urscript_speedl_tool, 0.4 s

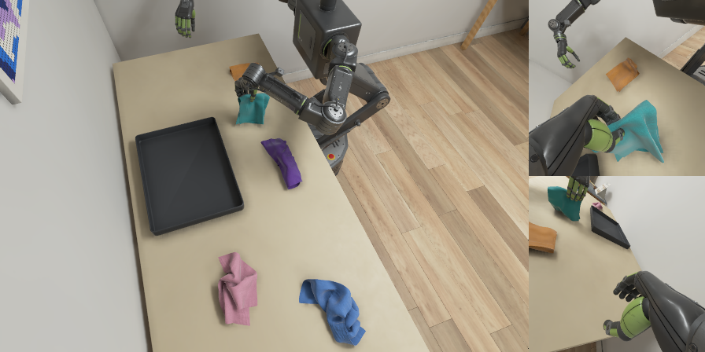R -347 945 1388, -2 98 -17, -19 -17 -97, 50, tips 15 14 124, 21 79 125, 4 79 125, -13 80 122, -27 82 109. L -50 944 947, 1 100 -5, 34 -5 -94, 1, tips 16 -42 122, 21 -58 125, 4 -58 125, -13 -53 121, -27 -55 109. Base. Camera 1835, 0 85 52, 100 0 0

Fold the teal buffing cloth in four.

speedl(in_tool([0.000, 0.000, 0.000, 0.00, 0.00, 0.00]), a=5) # right
rq_move(123) # right
set_thumb([0.000, 0.000, 0.000]) # right
set_index([0.000, 0.000, 0.000]) # right
set_middle([0.000, 0.000, 0.000]) # right
set_ring([0.000, 0.000, 0.000]) # right
set_little([0.000, 0.000, 0.000]) # right
speedl(in_tool([0.003, -0.041, 0.036, -0.21, 0.01, 0.00]), a=5) # left
rq_move(255) # left
set_thumb([0.000, 0.000, 0.000]) # left
set_index([0.000, 0.000, 0.000]) # left
set_middle([0.000, 0.000, 0.000]) # left
set_ring([0.000, 0.000, 0.000]) # left
set_little([0.000, 0.000, 0.000]) # left
set_base([0.000, 0.000, 0.000])
